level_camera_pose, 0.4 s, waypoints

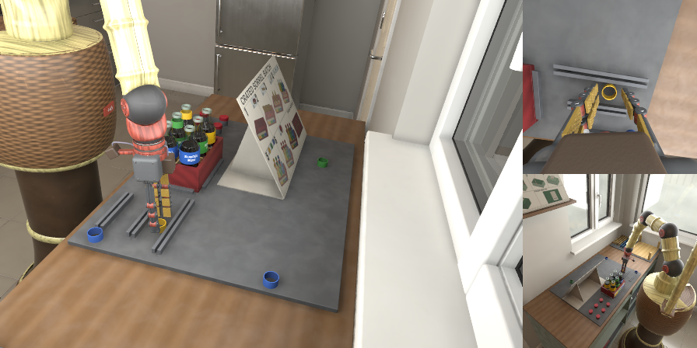R -182 599 737, 5 100 0, -4 0 -100, 48. Base. Camera 649, 5 53 85, 100 -9 0
R454650434505600500496500400048 B500500500

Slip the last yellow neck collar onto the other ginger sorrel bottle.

R454653434505600500496500400025
